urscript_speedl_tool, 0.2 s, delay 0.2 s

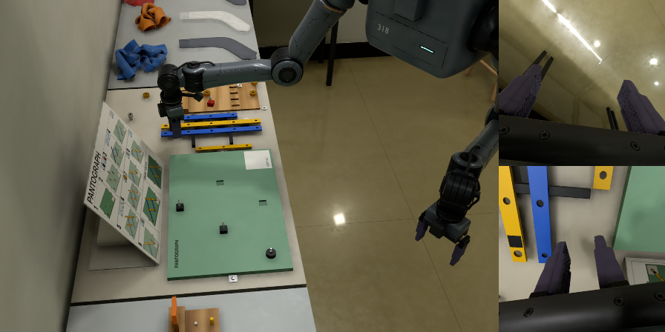R -252 1148 1431, 0 100 -1, 34 -1 -94, 32. L 472 1092 888, 0 100 0, 65 0 -76, 94. Base. Camera 1220, 0 67 74, 100 0 0

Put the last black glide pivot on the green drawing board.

speedl(in_tool([0.002, -0.233, -0.002, -0.02, 0.01, 1.03]), a=5) # right
rq_move(169) # right
speedl(in_tool([0.000, 0.000, 0.000, 0.00, 0.00, 0.00]), a=5) # left
rq_move(0) # left
set_base([0.000, 0.000, 0.00])
